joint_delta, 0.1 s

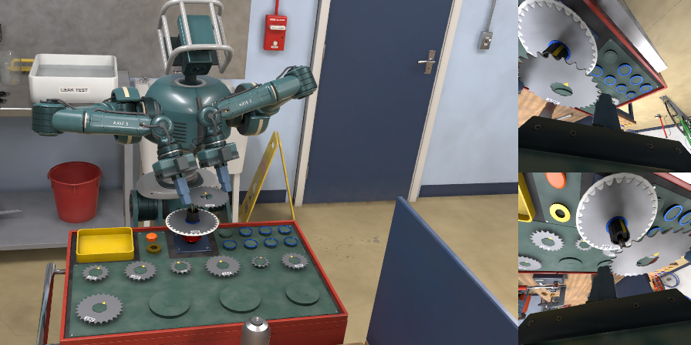R joints 113 50 -100 126 75 -69 61, 465 -128 1121, 56 19 -80, -34 94 -1, 0. L joints 126 9 -106 108 96 -83 116, 416 5 1120, 43 18 -88, -36 93 1, 0. Torso joints 438. Base. Camera 1812 -527 1898, -82 37 -43, 37 93 9

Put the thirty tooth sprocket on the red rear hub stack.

R499497503501505507499501 L500501502500494508501501 B497479501
